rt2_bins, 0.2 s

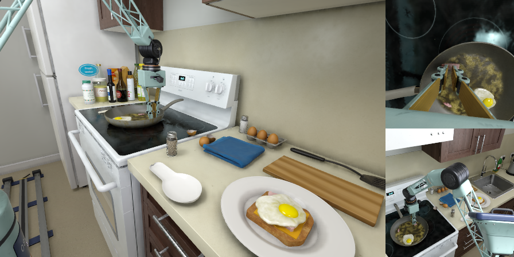R 738 226 953, 0 0 -100, -100 7 0, 12. Base. Camera 251 -646 1259, 62 70 -35, 75 -65 4

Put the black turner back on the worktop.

0 127 128 136 128 127 126 180 128 128 128
